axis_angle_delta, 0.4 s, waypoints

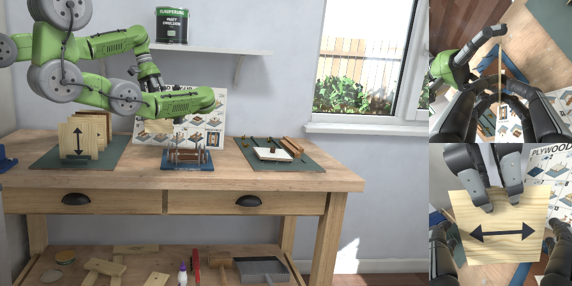R 562 -206 1060, 35 86 -38, 88 -44 -19, 126, tips 18 -88 138, 18 88 138, -18 88 138, -18 -88 138. L 580 -194 1115, -9 -37 -92, 35 86 -38, 0, tips 18 5 146, 18 -7 146, -18 -6 146, -18 5 146. Base. Camera -593 -786 1323, 92 27 -27, 30 -95 6

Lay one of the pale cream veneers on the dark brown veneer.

right position: 0.3 0.0 0.1; rotation: 0.16 -0.81 0.56 1.8; thumb: 0.0 0.7 0.5; index: 0.0 -0.8 0.5; middle: 0.0 -0.8 0.5; ring: 0.0 0.8 0.5
left position: 0.0 0.1 0.0; thumb: 0.0 -3.3 -2.3; index: 0.0 4.4 -3.5; middle: 0.0 4.1 -3.4; ring: 0.0 -4.1 -3.3
base: 0.0 0.0 0.0
